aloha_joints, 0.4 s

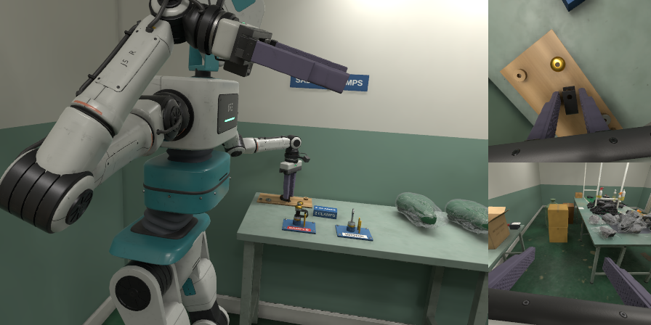R joints 3 75 61 141 79 -88 -135, 398 -379 1303, 96 -1 -29, -4 -99 -11, 128. L joints -7 54 31 68 49 -94 119, 280 684 779, 0 0 -100, -43 -90 0, 36. Torso joints 383. Base. Camera 376 -888 1285, -20 95 -22, 98 21 5
[-0.129, 0.940, 0.541, 1.188, 0.858, -1.634, 2.070, 0.28, 0.047, 1.310, 1.062, 2.464, 1.372, -1.532, -2.362, 1.00, 0.383, 0.000, 0.000, 0.000]

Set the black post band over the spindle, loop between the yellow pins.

[-0.120, 0.930, 0.528, 1.169, 0.850, -1.613, 2.063, 0.00, 0.047, 1.310, 1.062, 2.464, 1.372, -1.532, -2.361, 1.00, 0.383, 0.000, 0.000, 0.000]
